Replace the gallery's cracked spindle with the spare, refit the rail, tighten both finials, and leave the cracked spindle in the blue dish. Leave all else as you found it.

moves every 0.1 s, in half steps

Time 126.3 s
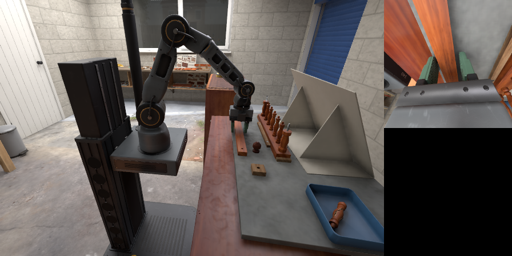C526 R554594431500600499599500484046e487493426

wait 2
R500500500500500500460
R500500500500500500460
R500500500500500500460
hold
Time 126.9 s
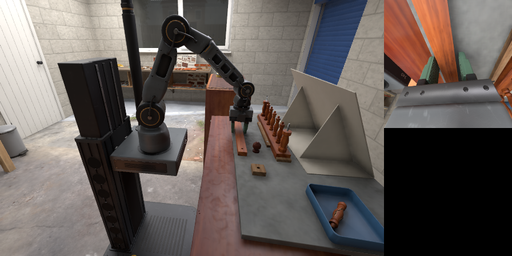C526 R554594431500600499599500484040e487493426

R500498500500500500460
R500498500500500500465
hold
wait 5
R499478499
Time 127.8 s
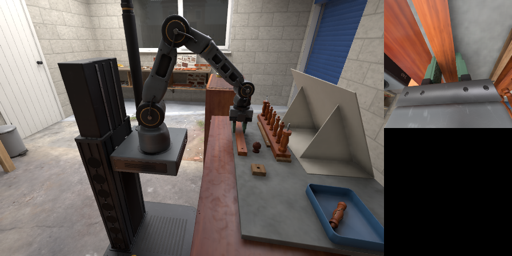C526 R554594431500600499599500484032e487493426

R499454499
R500428500
R501410501
R503402500
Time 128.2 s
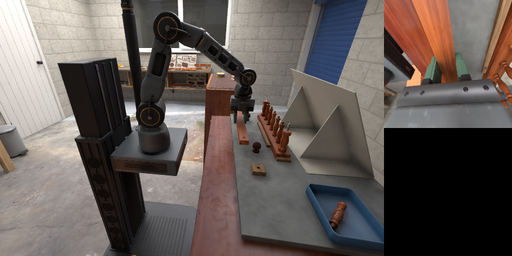C526 R554580431500600499599500484032e479490425

R507404498
R517418496
R532434494
R551450491
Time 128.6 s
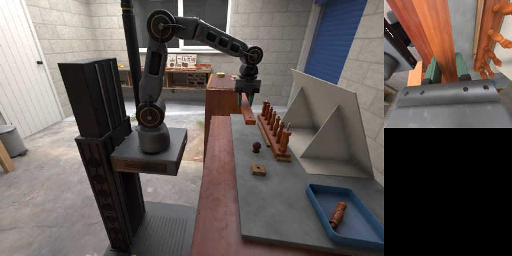C526 R558561430500600500599500484032e477490425

R564466488
R580480486
R591492485
R594500485
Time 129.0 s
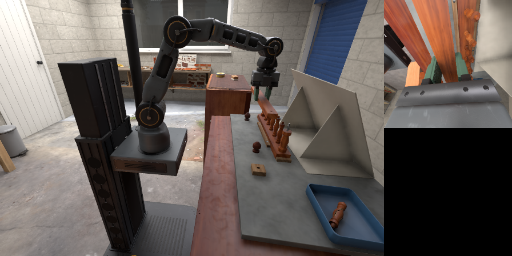C526 R575556427499600500599501484032e492495424

R584504487
R556512491
R527520494
R510518498
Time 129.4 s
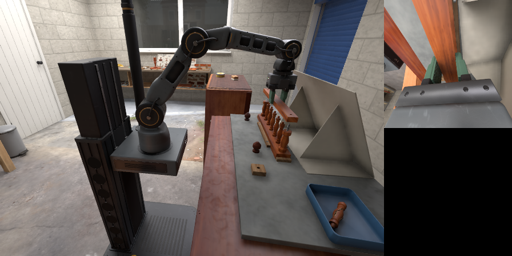C526 R588558425500600500599500484032e504502424

R503512500
R500506500
hold
hold
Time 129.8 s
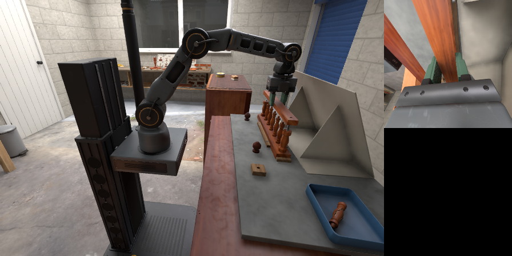C526 R588560425500600500599500484032e504502424

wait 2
R499502501
R499506501501500499500
R500508500
R499510499
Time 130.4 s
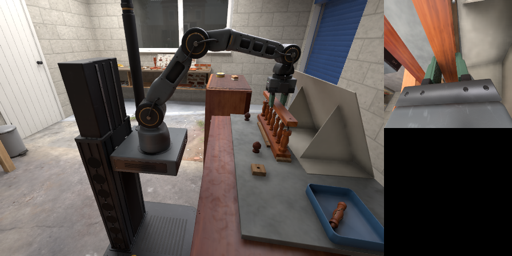C526 R588562425501600500599499484032e504502424

R499512499
R500510500
R500510500
R500510500
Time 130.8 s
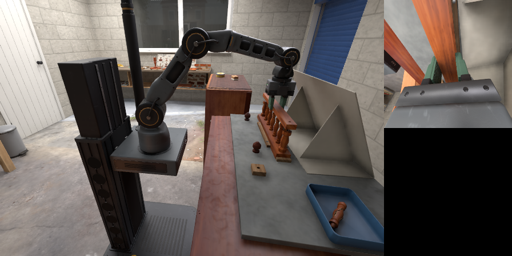C526 R588564425501600500599499484032e504502424

R500510500
R500510500
R500510500
R500510500
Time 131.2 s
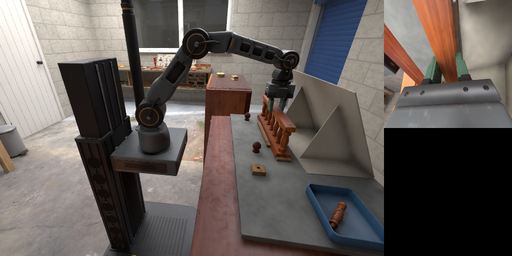C526 R588567425501600500599499484032e505502424

R500510500
R500508500
R500504500
hold
R500502500
hold
R500500500500500500500
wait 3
R500500500500500500518
hold
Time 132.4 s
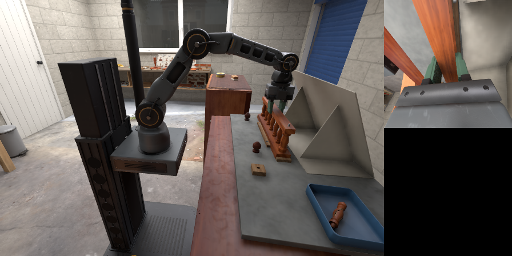C526 R588568425500600500599500484032e505503424

hold
hold
hold
hold
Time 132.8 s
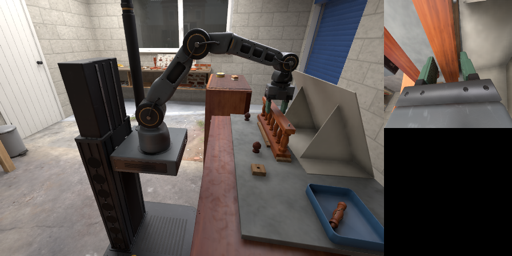C526 R588568425500600500599500484050e505503424

hold
hold
R500480500
R497460497500496500500
R485452487500478500500
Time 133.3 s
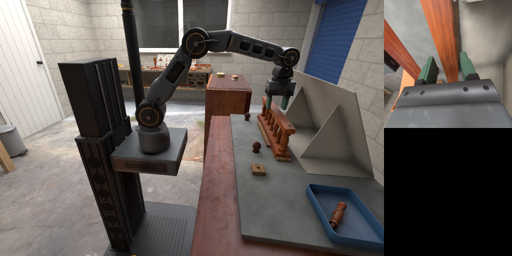C526 R588563425501600500599499487050e504502424

R471456472500454500500
R456474453500430500500
R444492442499410501500
R440500438499402501500
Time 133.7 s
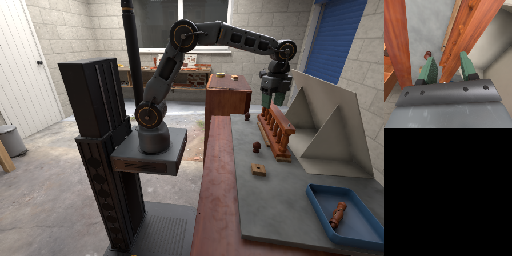C526 R577558414501600500590499544050e495497421

R440500438499400501500
R443508441499402501500
R450518445499406501504
R462536450497410500500
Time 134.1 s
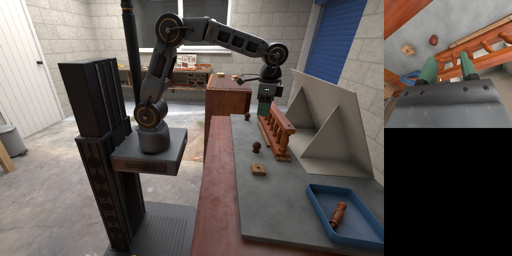C526 R566561401500600501537499593050e485492418

R471552455497414500508
R478568462499420501500
R488576468499428501500
R494568476499444501500
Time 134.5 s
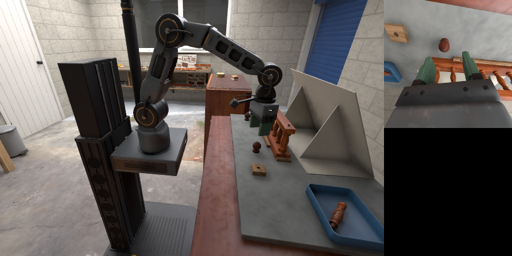C526 R562576394500600500480500598058e486493415

R498550485499462501500
R500528492499476499500
R498514496499488499503
R499506499500496500500
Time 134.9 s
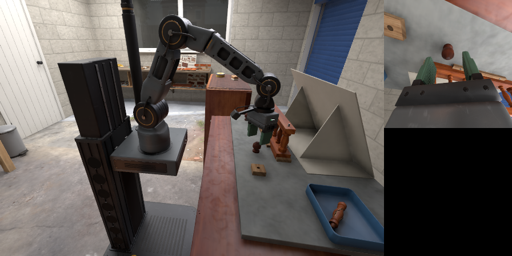C526 R561582392500600500465500594058e489494414

hold
hold
hold
hold
R500520500500500500487
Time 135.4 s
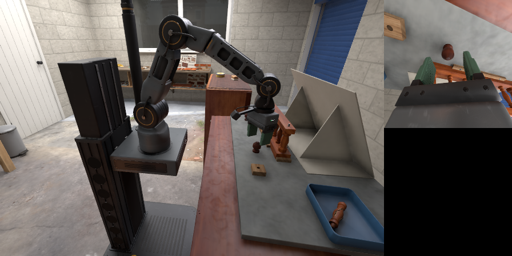C526 R561582392500600500465500594061e489494414

R501540499500500500481
R501546499
R500540500499500499481
R499528501
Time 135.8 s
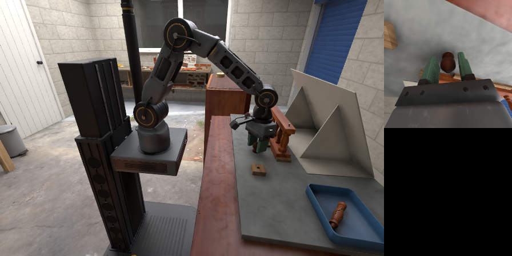C526 R561592392500600500465500594040e493496413

R500516500
hold
hold
R500500500500500500460
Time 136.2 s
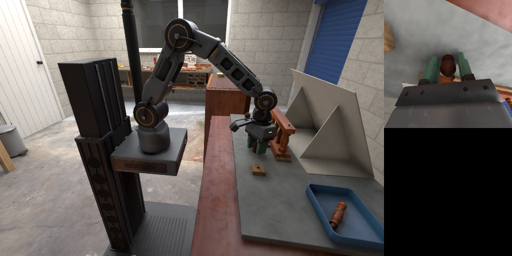C526 R561593392500600499465501594036e494497413

hold
R500500500
hold
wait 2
R500474500
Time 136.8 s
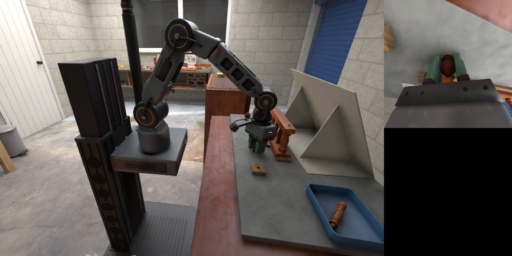C526 R561593392500600499465501594028e494497413

R500446500500496500500
R500418497500478500500
R503398494500458500500
R505390491501434501500
